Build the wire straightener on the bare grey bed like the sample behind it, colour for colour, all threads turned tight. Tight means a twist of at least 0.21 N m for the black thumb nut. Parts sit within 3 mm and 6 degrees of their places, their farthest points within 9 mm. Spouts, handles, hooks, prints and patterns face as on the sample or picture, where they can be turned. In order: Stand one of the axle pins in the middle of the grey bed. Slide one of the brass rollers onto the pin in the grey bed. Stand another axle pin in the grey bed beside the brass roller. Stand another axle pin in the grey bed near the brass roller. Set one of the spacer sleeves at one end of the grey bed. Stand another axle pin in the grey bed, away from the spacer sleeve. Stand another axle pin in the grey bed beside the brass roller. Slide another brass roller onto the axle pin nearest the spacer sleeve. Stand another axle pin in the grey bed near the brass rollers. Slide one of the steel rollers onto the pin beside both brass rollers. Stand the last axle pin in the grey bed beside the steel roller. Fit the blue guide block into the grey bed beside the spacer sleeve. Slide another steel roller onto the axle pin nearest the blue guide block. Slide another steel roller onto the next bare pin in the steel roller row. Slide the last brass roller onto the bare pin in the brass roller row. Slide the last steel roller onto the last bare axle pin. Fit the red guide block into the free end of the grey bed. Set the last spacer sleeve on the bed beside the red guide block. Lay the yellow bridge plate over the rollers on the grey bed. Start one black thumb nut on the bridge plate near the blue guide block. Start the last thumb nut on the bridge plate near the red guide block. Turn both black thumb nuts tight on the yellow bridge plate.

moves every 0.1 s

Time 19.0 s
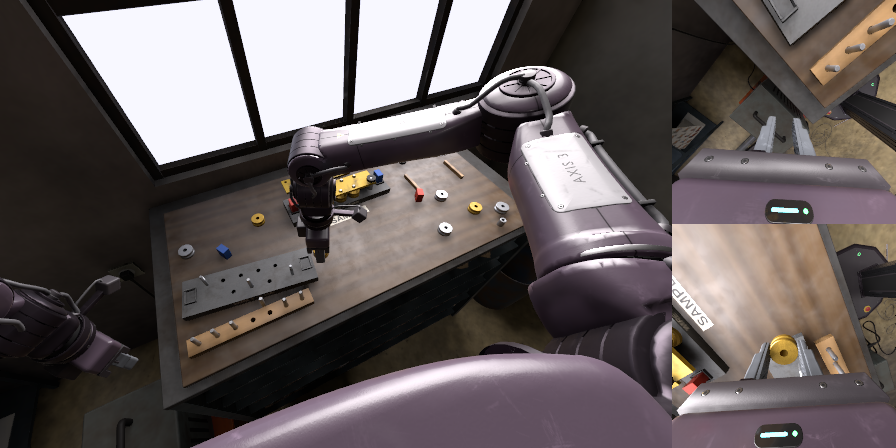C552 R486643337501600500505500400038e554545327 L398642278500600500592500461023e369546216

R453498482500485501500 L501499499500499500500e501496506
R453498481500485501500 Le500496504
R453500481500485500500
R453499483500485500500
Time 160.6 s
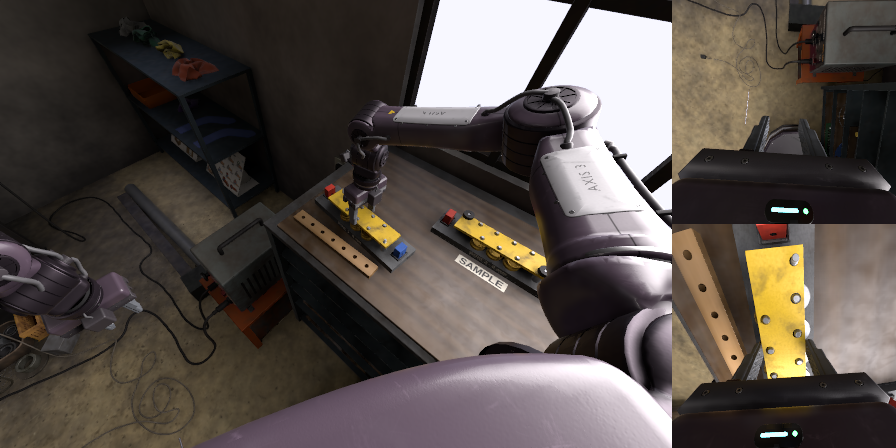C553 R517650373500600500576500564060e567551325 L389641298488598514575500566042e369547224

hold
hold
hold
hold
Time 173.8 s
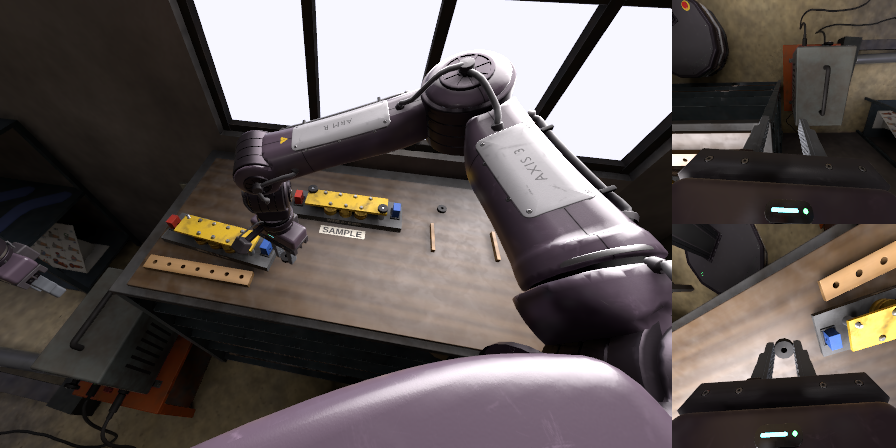C552 R469641333500600500415500553026e535542326 L341643313501600500404501528042e378553249

B500500431
B500500428
B500500426
B500500423
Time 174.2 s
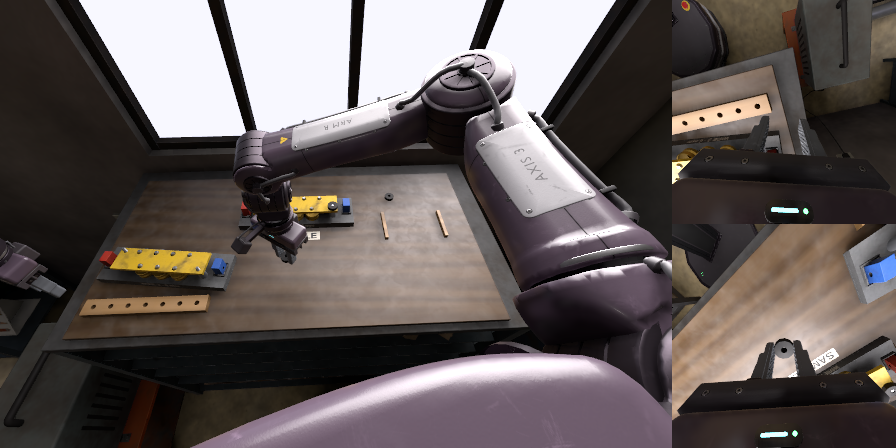C552 R469641333500600500415500553026e535542326 L341643313501600500404501528042e378553248

B500500421
B500500419
B500500418
B500500417
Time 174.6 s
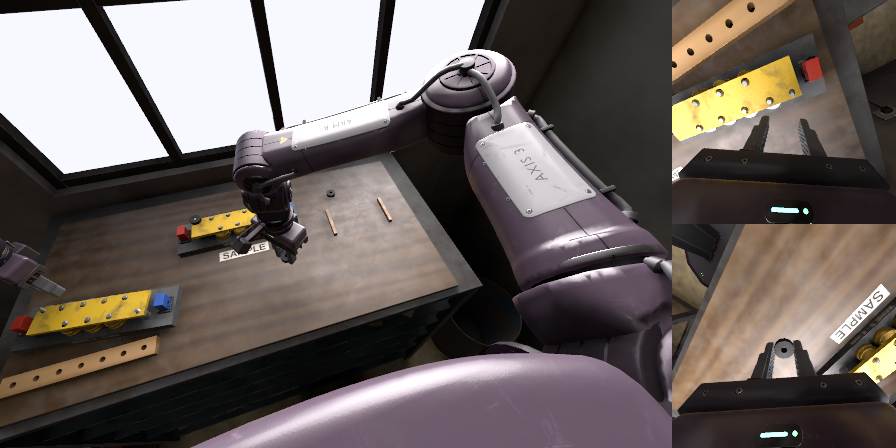C553 R469641333500600500415500553026e534542326 L341643313501600500404501528042e378553248

B500500417
B500499417
B500500418
B500500419
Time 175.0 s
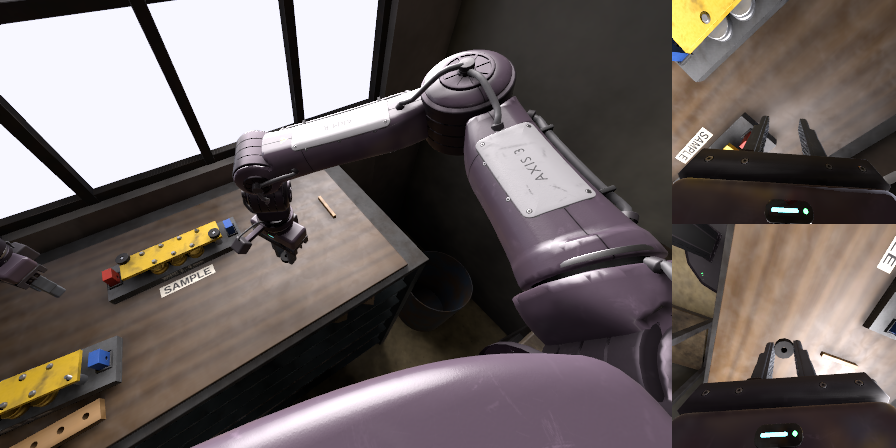C553 R469641333500600500415500553026e538542325 L341643313501600500404501528042e379553252

B500500420
B500500421
B500500423
B500500427
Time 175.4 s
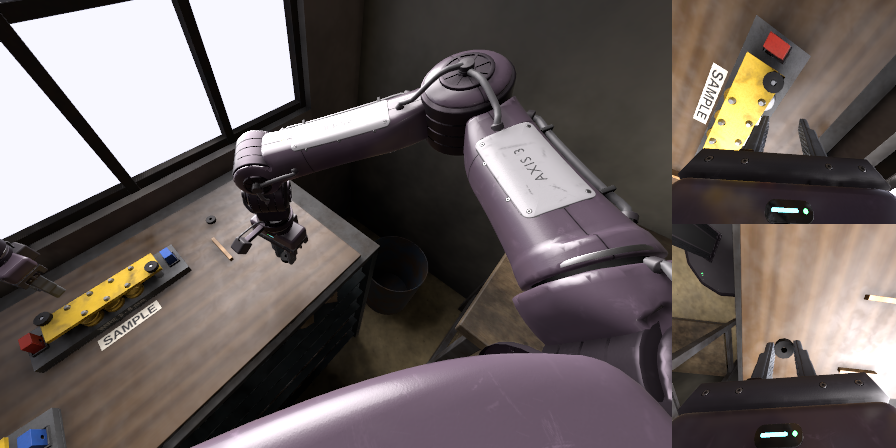C553 R469641333500600500415500553026e535542326 L341643313501600500404501528042e378553248

B500500430
B500500433
B500500436
B500500440
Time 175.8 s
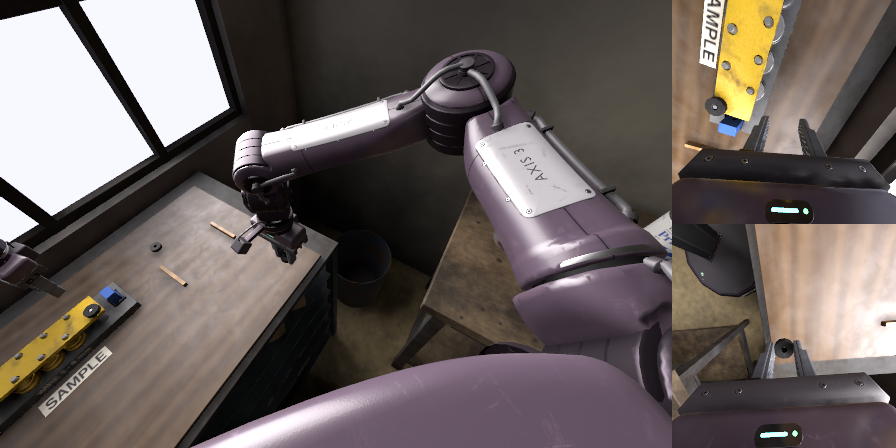C553 R469641333500600500415500553026e535542326 L341643313501600500404501528042e378553249

B500500445
B500500450
B500500454
B500500459
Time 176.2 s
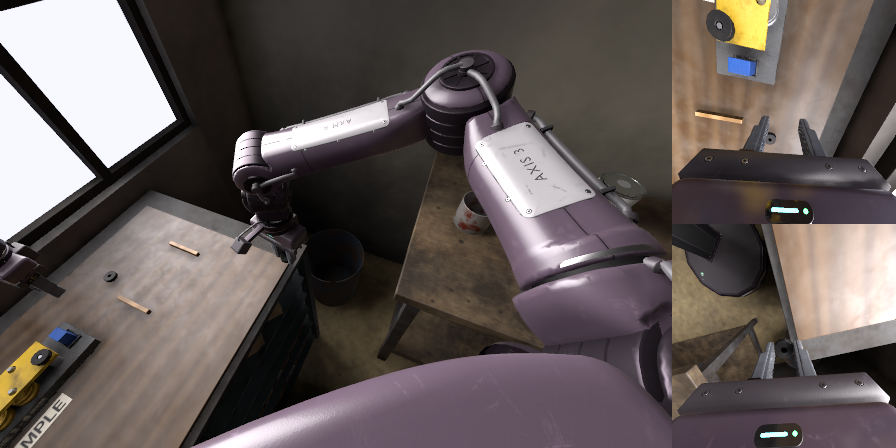C553 R469641333500600500415500553026e536542325 L340643313500600500404501528042e378553250

B500500465
B500500470
B500500476
B500500482
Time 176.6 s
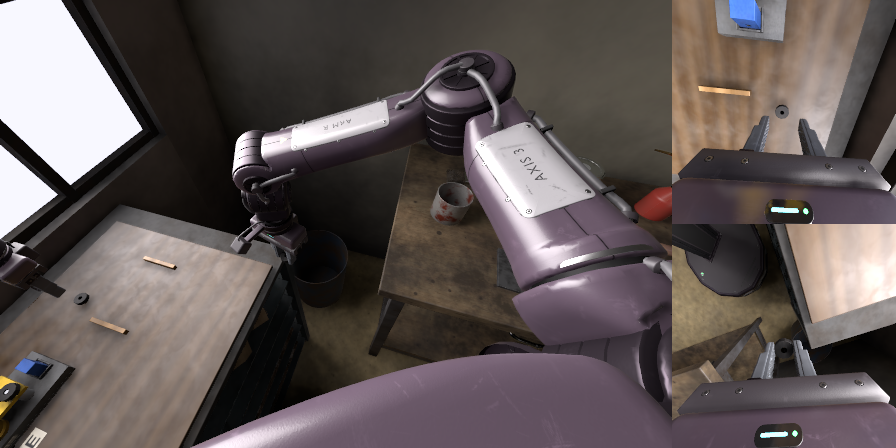C553 R469641333500600500415500553026e537542325 L340643313500600500404500528042e379553252

B500500488
B500500494
hold
hold
